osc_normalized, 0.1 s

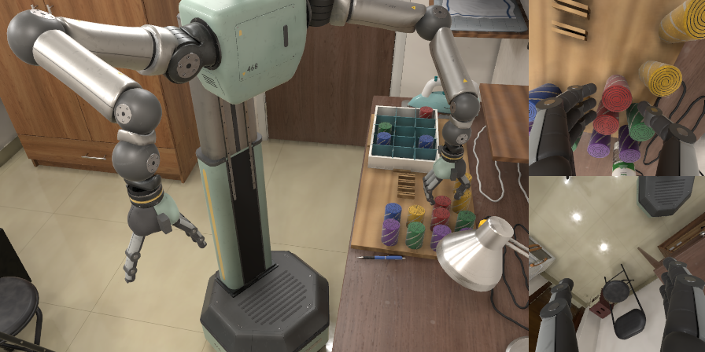R 420 -524 1187, 0 0 -100, 0 100 0, 126, tips 0 -75 145, 23 74 147, 0 74 147, -23 74 147. L 514 351 869, 0 0 -100, 69 72 0, 61, tips 0 40 145, 23 -37 146, 0 -38 146, -23 -38 146. Base. Camera 1081 -757 1880, -63 47 -61, 64 76 -7

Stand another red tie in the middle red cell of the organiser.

[0.000, 0.000, 0.000, 0.000, 0.000, 0.000, -1.00, 0.000, 0.000, 0.000, 0.000, 0.000, 0.000, 0.000, 0.000, 0.000, 0.000, 0.000, 0.000, -0.002, 0.001, -0.042, 0.000, 0.000, 0.000, 0.04, 0.000, 0.000, 0.000, 0.000, 0.000, 0.000, 0.000, 0.000, 0.000, 0.000, 0.000, 0.000, 0.000, 0.000, 0.000]
